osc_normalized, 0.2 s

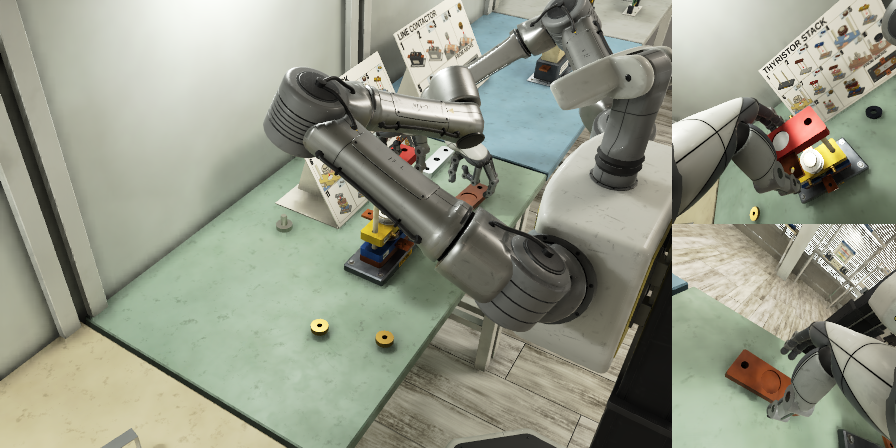R 429 -386 57, 0 0 -100, -100 6 0, 81, tips 11 3 134, 26 100 135, 7 99 136, -11 44 71. L 475 -98 246, 0 1 -100, -100 -2 0, 81, tips 11 -3 134, 26 -101 136, 7 -101 135, -11 -46 60. Base. Camera -81 903 987, 46 -64 -62, -81 -58 0

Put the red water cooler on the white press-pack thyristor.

[-0.001, 0.003, -0.002, 0.000, 0.000, 0.000, -0.57, 0.000, 0.000, 0.000, 0.000, 0.000, 0.000, 0.000, 0.000, 0.000, 0.000, 0.000, 0.000, -0.002, -0.006, -0.036, 0.000, 0.000, 0.000, -0.28, 0.000, 0.000, 0.000, 0.000, 0.000, 0.000, 0.000, 0.000, 0.000, 0.000, 0.000, 0.000, 0.000, 0.000, 0.000]
